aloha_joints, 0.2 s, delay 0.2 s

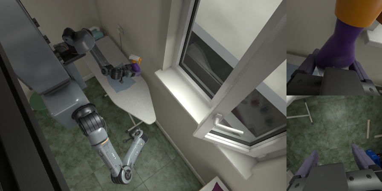R joints -10 53 -32 108 -59 -48 102, 236 -313 982, 0 0 -100, 0 -100 0, 94. L joints 67 35 -117 114 41 -79 74, 529 111 1224, 86 5 -50, 7 -100 1, 82. Torso joints 740. Base. Camera 95 -651 2518, 24 37 -90, 82 -57 -2
[1.176, 0.616, -2.041, 1.990, 0.724, -1.381, 1.283, 0.87, -0.173, 0.919, -0.550, 1.891, -1.037, -0.837, 1.784, 1.00, 0.740, 0.000, 0.000, 0.000]

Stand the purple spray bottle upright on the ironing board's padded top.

[1.232, 0.737, -2.261, 1.990, 0.893, -1.302, 1.322, 0.78, -0.172, 0.917, -0.551, 1.890, -1.038, -0.838, 1.784, 1.00, 0.740, 0.000, 0.000, 0.000]
